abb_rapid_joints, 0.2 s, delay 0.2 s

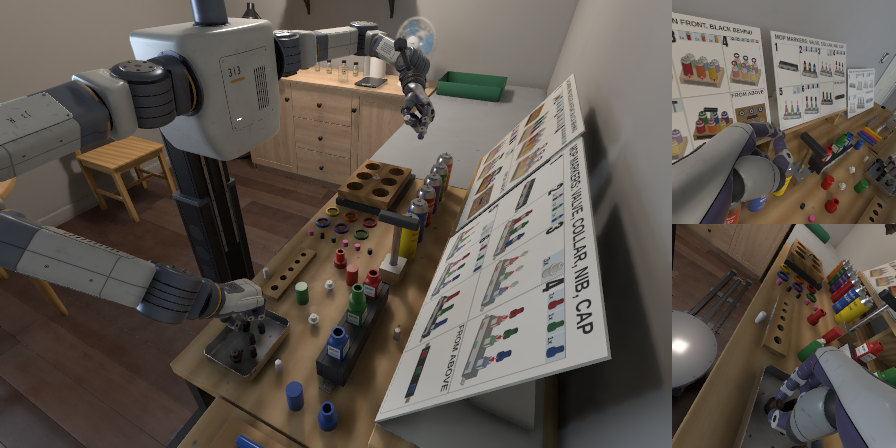R joints 78 92 -116 116 120 -41 -83, 320 -338 38, 0 3 -100, 18 98 3, 3, tips 15 33 125, 16 57 126, 7 44 65, -10 42 57, -22 41 52. L joints 91 76 -95 121 121 -33 24, 456 154 284, -26 -72 -64, -94 34 0, 0, tips 33 -78 95, 28 -110 121, 5 -40 64, -9 -38 59, -22 -37 55. Torso joints 779. Base. Camera 684 -635 601, -37 71 -60, 89 46 -1
T_ROB_R: MoveAbsJ [78.3,91.6,-115.5,116.1,119.8,-40.6,-82.9], vmax, fine, tool0;
T_ROB_R: g_MoveTo 3.0;
T_ROB_R: Set_thumb [15.3,32.7,124.6];
T_ROB_R: Set_index [15.8,57.1,125.9];
T_ROB_R: Set_middle [6.6,44.4,64.9];
T_ROB_R: Set_ring [-10.3,42.3,57.3];
T_ROB_R: Set_little [-21.8,41.2,52.2];
T_ROB_L: MoveAbsJ [90.6,76.0,-94.9,120.9,121.2,-33.2,23.5], vmax, fine, tool0;
T_ROB_L: g_MoveTo 0.0;
T_ROB_L: Set_thumb [33.0,-78.1,94.6];
T_ROB_L: Set_index [28.4,-110.4,121.4];
T_ROB_L: Set_middle [5.3,-40.5,64.2];
T_ROB_L: Set_ring [-9.5,-37.8,58.7];
T_ROB_L: Set_little [-21.8,-37.2,54.7];
Set_torso [779.4];
Set_base [0.0,0.0,0.0];

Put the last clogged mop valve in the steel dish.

T_ROB_R: MoveAbsJ [77.8,91.1,-115.9,115.6,120.2,-39.7,-84.5], vmax, fine, tool0;
T_ROB_R: g_MoveTo 6.9;
T_ROB_R: Set_thumb [15.2,29.3,124.4];
T_ROB_R: Set_index [15.8,60.4,125.9];
T_ROB_R: Set_middle [6.5,44.2,65.1];
T_ROB_R: Set_ring [-10.6,41.8,57.1];
T_ROB_R: Set_little [-21.5,41.2,52.1];
T_ROB_L: Set_thumb [33.1,-78.1,94.6];
T_ROB_L: Set_index [28.4,-110.6,121.2];
T_ROB_L: Set_middle [5.4,-40.5,64.2];
T_ROB_L: Set_ring [-9.6,-37.5,58.2];
T_ROB_L: Set_little [-21.9,-37.1,54.5];
Set_base [0.0,0.1,0.0];
